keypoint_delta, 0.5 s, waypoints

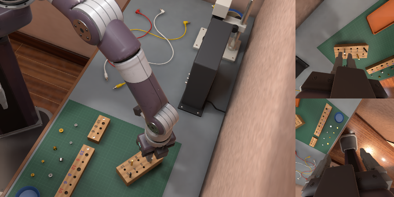R -330 707 402, 0 100 0, -92 0 -40, 94. L 93 925 395, -1 100 1, -92 0 -40, 17. Camera 1022, 7 84 54, 100 -9 0

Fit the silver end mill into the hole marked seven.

R500500500 L500502500501500499501500499
